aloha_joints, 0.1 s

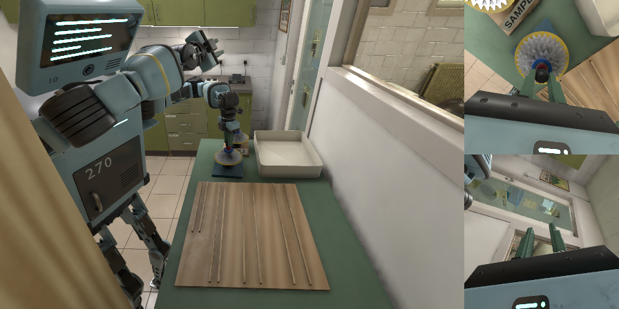R joints 130 -12 -82 73 108 -8 67, 322 356 579, 3 100 2, -54 0 84, 29. L joints 89 85 -75 122 -89 94 95, 333 424 161, 0 0 -100, 86 -51 0, 24. Torso joints 507. Base. Camera 715 -392 688, -34 76 -55, 91 41 1
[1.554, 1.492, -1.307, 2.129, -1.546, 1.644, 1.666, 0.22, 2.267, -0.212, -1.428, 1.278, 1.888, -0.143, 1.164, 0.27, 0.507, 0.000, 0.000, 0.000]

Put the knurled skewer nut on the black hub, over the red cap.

[1.542, 1.493, -1.314, 2.131, -1.556, 1.628, 1.667, 0.14, 2.268, -0.211, -1.429, 1.279, 1.888, -0.142, 1.167, 0.27, 0.507, 0.000, 0.000, 0.000]
